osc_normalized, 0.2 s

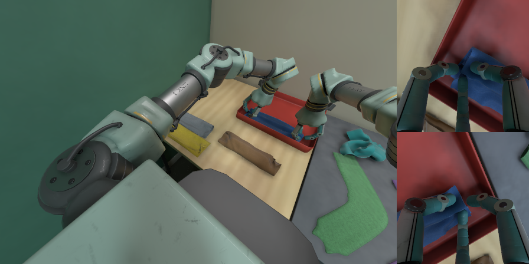R 645 -71 23, 4 -24 -97, -87 -49 9, 21, tips 0 -22 144, 14 8 143, -15 9 143. L 645 173 24, 3 24 -97, 87 -48 -10, 20, tips 0 22 144, 14 -8 143, -15 -8 143. Base. Camera 86 50 481, 49 41 -77, 64 -77 0

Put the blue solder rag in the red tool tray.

[-0.006, -0.010, 0.005, 0.000, 0.000, 0.000, 0.64, 0.000, 0.008, 0.004, -0.008, -0.005, -0.001, 0.006, -0.004, -0.001, 0.002, 0.007, -0.001, 0.000, 0.000, 0.000, 0.64, 0.000, 0.008, 0.007, 0.008, -0.003, 0.006, -0.006, -0.006, 0.007, 0.000, 0.000, 0.000]
